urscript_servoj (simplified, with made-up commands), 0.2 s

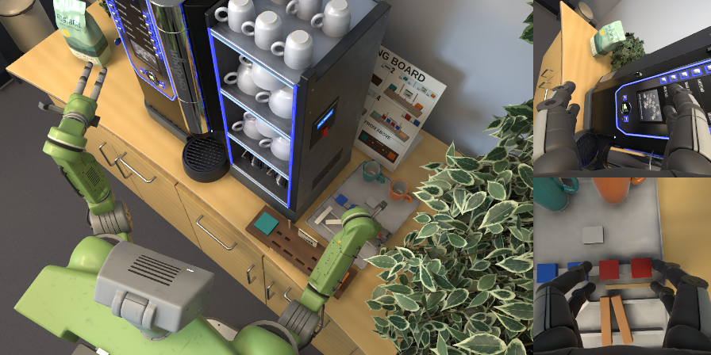R joints 6 -4 59 63 140 112 -116, 623 -271 33, 44 -11 -89, -29 -96 -2, 83, tips 18 -50 147, 18 49 147, -18 52 147, -18 -50 146. L joints 49 11 80 84 137 144 -89, 443 524 440, 74 50 -44, 60 -20 78, 126, tips 18 74 147, 18 -74 147, -18 -74 147, -18 74 147. Torso joints 641. Base. Camera -19 -275 1493, 39 23 -89, 47 -88 -2
right: servoj([0.1071, -0.0658, 1.0296, 1.1031, 2.4425, 1.9470, -2.0276])
right: rq_move(87)
right: set_thumb([0.018, -0.050, 0.147])
right: set_index([0.018, 0.049, 0.147])
right: set_middle([-0.018, 0.052, 0.147])
right: set_ring([-0.018, -0.050, 0.146])
left: servoj([0.8554, 0.1997, 1.3909, 1.4581, 2.3985, 2.5151, -1.5447])
left: rq_move(0)
left: set_thumb([0.018, 0.074, 0.147])
left: set_index([0.018, -0.074, 0.147])
left: set_middle([-0.018, -0.074, 0.147])
left: set_ring([-0.018, 0.074, 0.147])
set_torso([0.641])
set_base([0.000, 0.000, 0.0000])

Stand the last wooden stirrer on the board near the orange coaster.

right: servoj([0.1115, -0.0617, 1.0303, 1.0994, 2.4480, 1.9529, -2.0312])
right: set_index([0.018, 0.050, 0.147])
right: set_middle([-0.018, 0.054, 0.147])
right: set_ring([-0.018, -0.050, 0.147])
left: servoj([0.8538, 0.2001, 1.3915, 1.4570, 2.3967, 2.5150, -1.5449])
set_base([0.000, 0.000, -0.0001])
